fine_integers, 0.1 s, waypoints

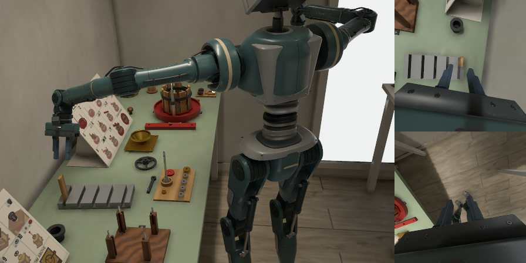R 422 -378 330, 0 -1 -100, -59 -81 1, 34. L 188 777 202, -37 24 -90, 55 84 0, 34. Base. Camera -1088 759 973, 80 -32 -51, -39 -92 -4
42174,-37819,32977,29822,-9656,35,3401,18838,77652,20234,-7690,-25857,-1841,3400,0,0,0

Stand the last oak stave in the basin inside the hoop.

42170,-37817,32979,29949,-9618,134,3402,17290,79770,18299,-5655,-26074,-1469,3400,-2,9,-1
